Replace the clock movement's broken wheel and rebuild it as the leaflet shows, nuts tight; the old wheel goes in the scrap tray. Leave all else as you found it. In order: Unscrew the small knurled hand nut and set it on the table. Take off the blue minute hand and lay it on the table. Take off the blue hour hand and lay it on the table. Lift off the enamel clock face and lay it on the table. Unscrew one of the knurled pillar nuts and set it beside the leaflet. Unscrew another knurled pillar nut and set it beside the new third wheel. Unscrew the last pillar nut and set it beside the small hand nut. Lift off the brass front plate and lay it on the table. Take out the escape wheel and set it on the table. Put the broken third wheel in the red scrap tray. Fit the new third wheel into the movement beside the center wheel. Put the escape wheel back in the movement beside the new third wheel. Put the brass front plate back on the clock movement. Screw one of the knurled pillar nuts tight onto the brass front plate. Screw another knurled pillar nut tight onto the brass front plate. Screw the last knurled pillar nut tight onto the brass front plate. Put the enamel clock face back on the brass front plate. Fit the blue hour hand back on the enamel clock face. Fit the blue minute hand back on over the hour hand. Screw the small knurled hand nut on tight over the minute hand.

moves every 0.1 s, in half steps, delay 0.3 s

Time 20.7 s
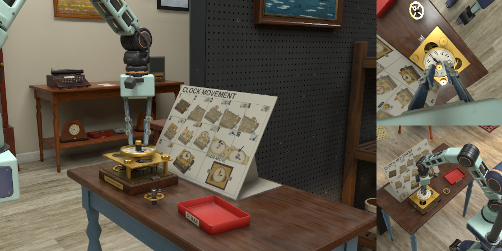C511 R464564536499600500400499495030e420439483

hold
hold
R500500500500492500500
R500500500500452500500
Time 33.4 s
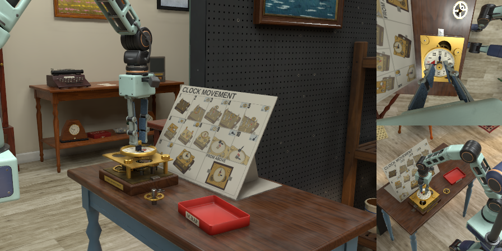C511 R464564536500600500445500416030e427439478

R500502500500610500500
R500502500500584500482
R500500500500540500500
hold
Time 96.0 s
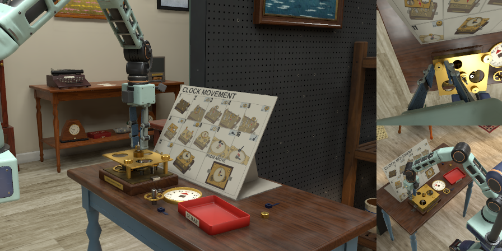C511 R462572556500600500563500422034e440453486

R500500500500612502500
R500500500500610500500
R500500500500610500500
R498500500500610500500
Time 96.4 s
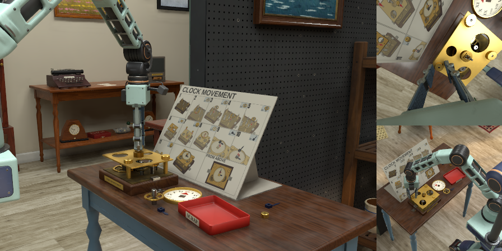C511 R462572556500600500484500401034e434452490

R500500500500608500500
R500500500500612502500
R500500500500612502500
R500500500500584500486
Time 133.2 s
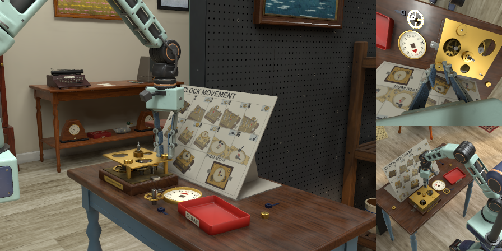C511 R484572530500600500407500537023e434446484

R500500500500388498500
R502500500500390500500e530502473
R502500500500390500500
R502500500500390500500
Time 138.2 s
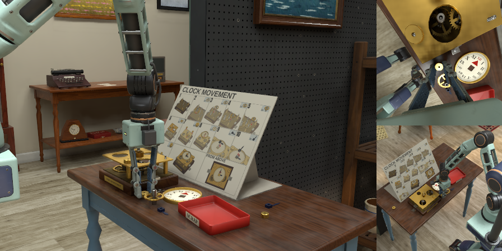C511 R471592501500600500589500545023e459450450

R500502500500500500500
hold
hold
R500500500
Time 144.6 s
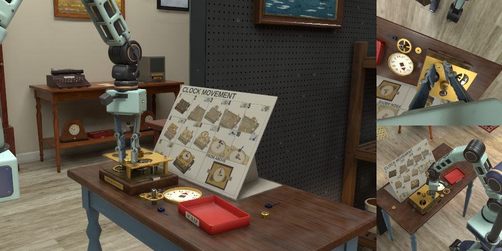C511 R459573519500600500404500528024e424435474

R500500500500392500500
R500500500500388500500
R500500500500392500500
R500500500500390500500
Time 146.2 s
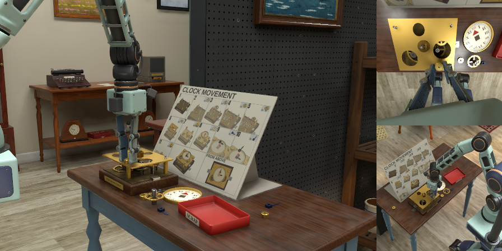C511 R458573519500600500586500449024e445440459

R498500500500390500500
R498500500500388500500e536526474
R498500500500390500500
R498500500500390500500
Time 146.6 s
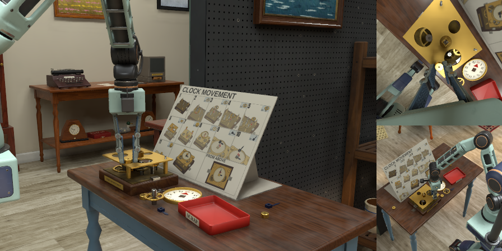C511 R459573519500600500598500520024e452444453

R498500500500392500500e537532476
R498500500500390500500
R498500500500390500500
R498500500500396500500
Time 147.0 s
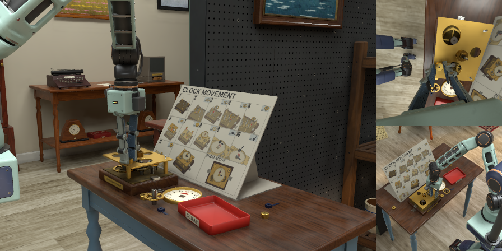C511 R459573519500600500540500592024e460450448

R498500500500436500500e520524485
R498500498500480500500
hold
hold
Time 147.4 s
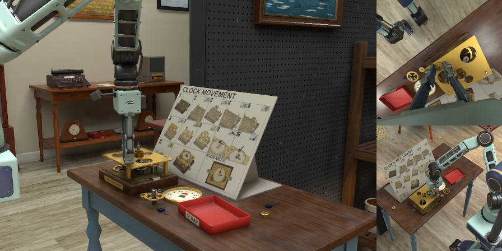C511 R459573519500600500460500592024e467457444

R498500498500500502510
hold
hold
hold
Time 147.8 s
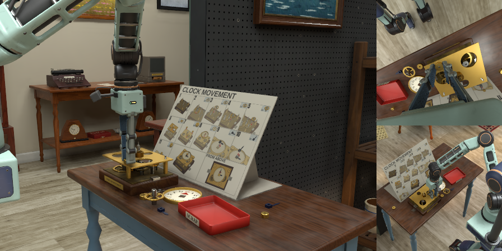C511 R459573519500600500452500588024e468459443

R502500500500526500500
R500500500500570500500
R500500502500600500500
R500500500500608500500e471468521
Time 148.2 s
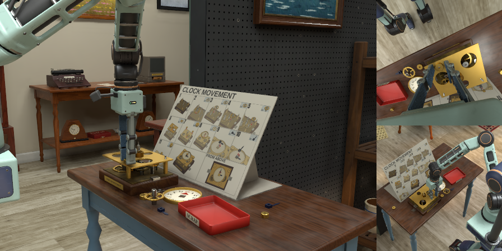C511 R458573519500600500451500587034e468459443

R500498500500610500500
R500500500500612502500
R500500502500610502500
R500500500500608500500
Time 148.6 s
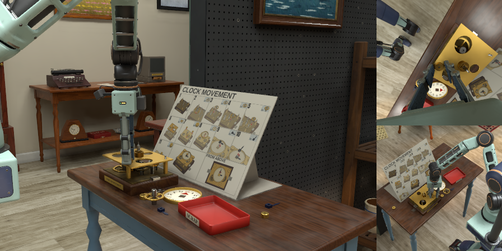C511 R458573519500600500505500600034e462453446

R500498500500610500500e467476522
R500498500500610502500
R502500500500612502500
R500500500500610500500
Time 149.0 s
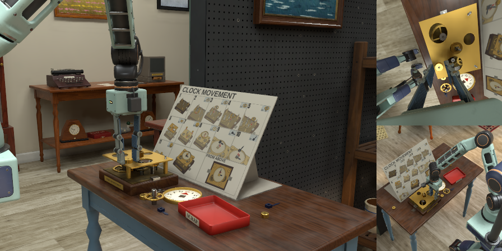C511 R459573519500600500585500553034e454446452

R498500500500608500500
R500500500500608500500e471488521
R500500500500608502500
R500500500500608502500
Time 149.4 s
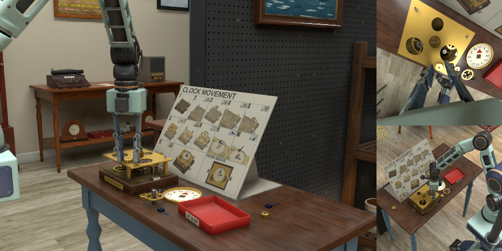C511 R459573519500600500596500471034e447441457

R500500500500608500500
R500500500500608500500
R500500500500612500500
R500500500500608500500e478494516
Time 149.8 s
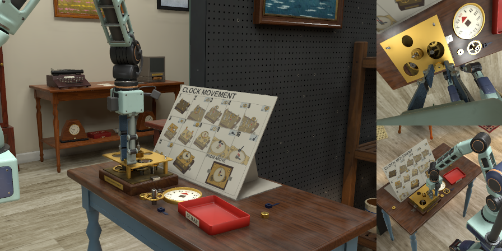C511 R459573519500600500542500409034e440438462

R500500500500608500500
R500500498500610502500
R500500500500608502500
R502500500500608500500
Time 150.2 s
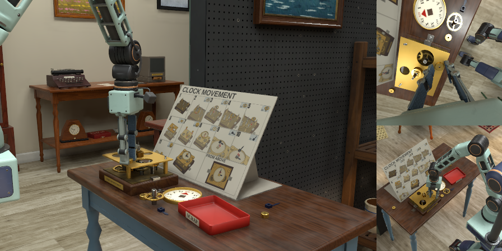C511 R458573519500600500460500408034e434437467

R500500500500610500500
R498500500500610500500
R500500500500584500485
R500500500500540500500
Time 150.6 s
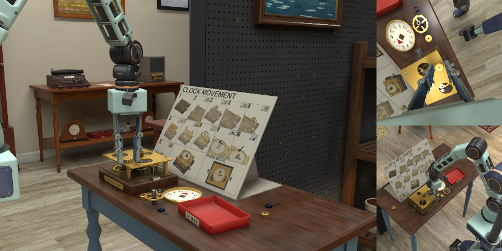C511 R459573519499600500405499468034e428436471

hold
hold
hold
hold
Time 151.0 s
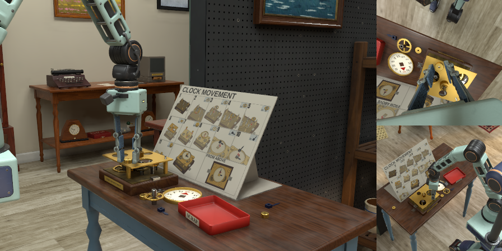C511 R459573519499600500404499528028e424436474

R500500500500476498500e511500492
R500500500500430498500
R500500500500398500500
R500500500500390500500
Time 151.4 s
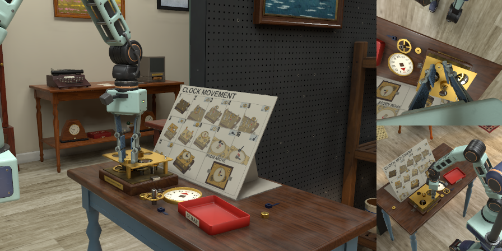C511 R458573519500600500403500525024e424436474

R500500500500390500500
R500498500500390500500
R500498500500390500500
R500498500500390500500e531506479
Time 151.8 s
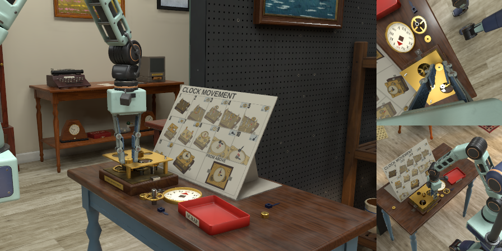C511 R458573519500600500412500452024e429436470

R500498500500392500500
R500498500500392500500
R500498500500390498500
R500498500500390498500e531512477
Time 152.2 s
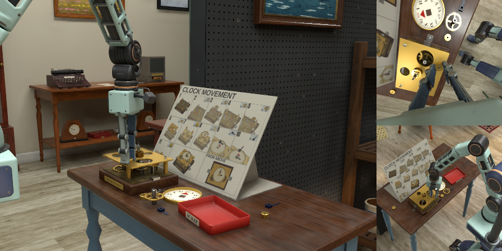C511 R458573519500600500477500403024e435437466

R500498502500390500500
R500498502500390500500
R500498500500390500500
R500498500500390500500
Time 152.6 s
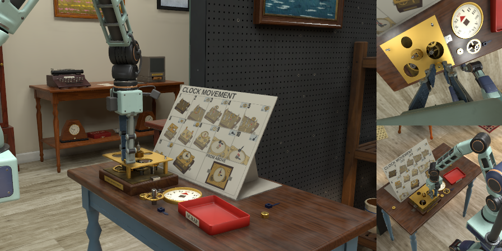C511 R458573519501600500557499418024e441438462

R500498500500388500500
R500498502500390500500e538522473
R500498502500390500500
R500498500500392500500
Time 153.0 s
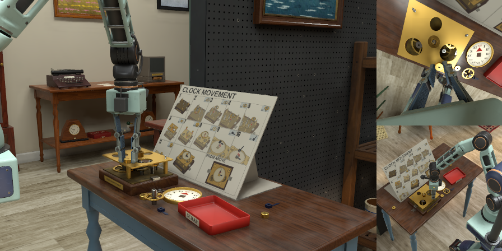C511 R459573519500600500599500488024e447441457

R500498500502390500500
R500498500502390500500e538530473
R500498500500390500500
R500500500500392500500
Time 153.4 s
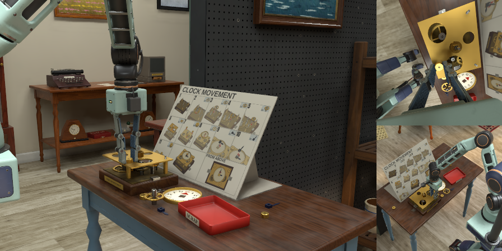C511 R459573519500600500574500567024e455446451

R500500500500388500500e533536476
R500498500500390500500
R500498500502416500500
R500498500502460500500
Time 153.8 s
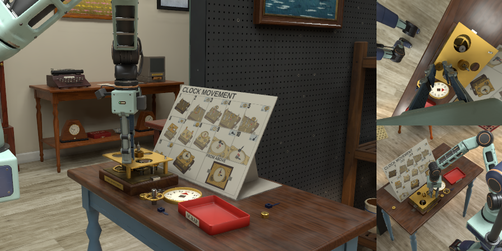C511 R459573519500600500499500600024e463453446

hold
hold
R500500500500500500510
R500500500500500500509
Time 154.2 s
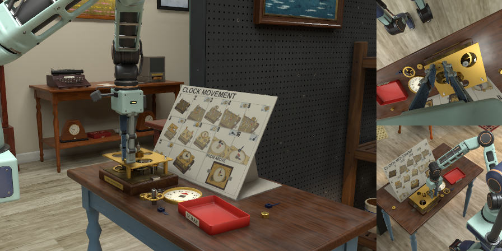C511 R459573519500600500452500588024e467458443

hold
hold
R498500500500508500500e502502500
R500500500500548500500e491488506
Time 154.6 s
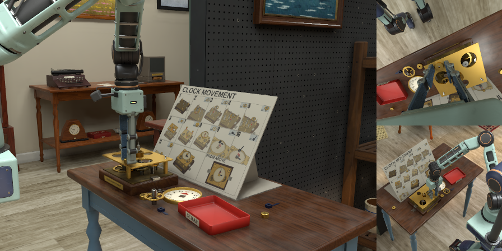C511 R459573519500600500451500587033e467458443

R500500500500588500500
R498500500500606500500
R500500500500610502500e469468519
R500498500500612502500
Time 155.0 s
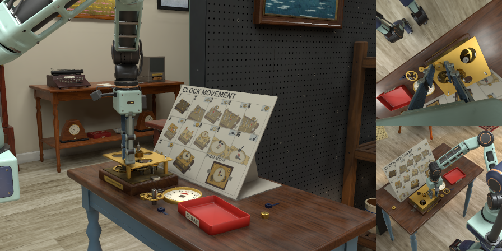C511 R459573519500600500475500597033e467457444

R500498500500610500500
R500500500500608500500e469474521
R500500500500610502500
R500500500500610502500
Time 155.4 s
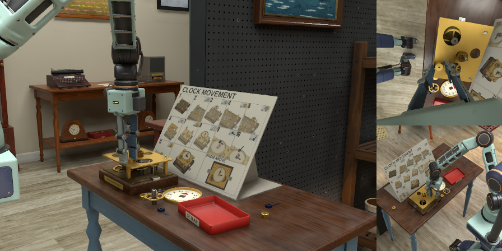C511 R459573519500600500556500583033e459450448

R500500502500610500500
R500500500500610500500
R500498500500610502500e471484519
R500498500500612502500
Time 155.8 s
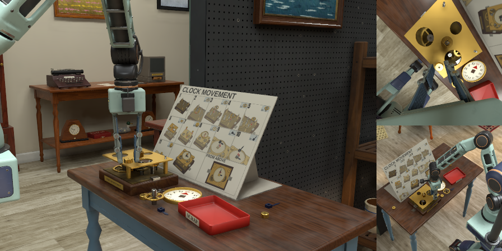C511 R458573519500600500599500513033e452444454

R502500500500608500500
R500500500500608500500
R500500498500610500500
R500500500500610500500e477492518
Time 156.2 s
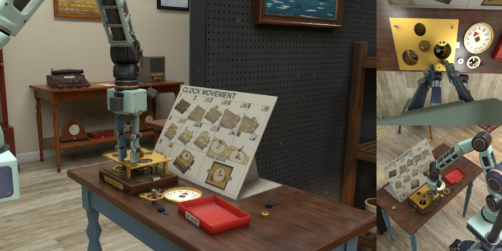C511 R459573519500600500576500435033e445440459

R500500500500612502500
R500500500500610502500
R500500500500610500500
R500500500500610500500
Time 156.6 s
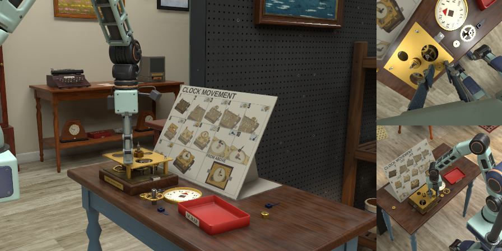C511 R459573519500600500502500400033e438438464

R500500498500608500500
R500500500500610500500
R500500500500610500500e478498516
R500500500500612500500
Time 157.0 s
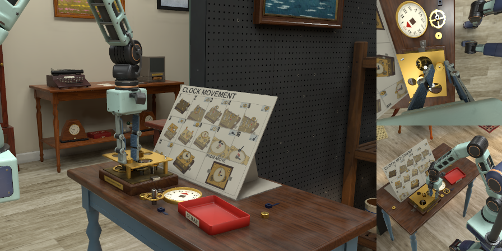C511 R459573519500600500434500425033e432436468

R500500500500602500486
R498500502500562500500
R500500500500522500500
hold
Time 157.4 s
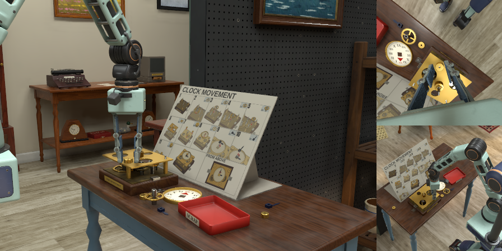C511 R459573519500600500400500510033e426436472

R500500500500492500500
R500500500500452500500
R500500500500410500500
R500500500500392498500
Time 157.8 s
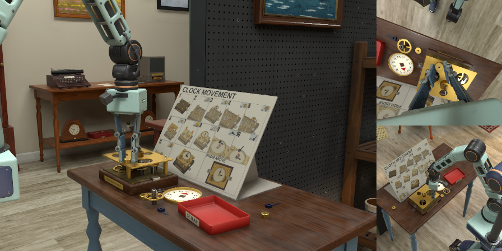C511 R459573519500600500404500528024e424436474

R500500500500390498500e529502477
R502500500500390500500
R502500500500388500500
R502500500500392500500
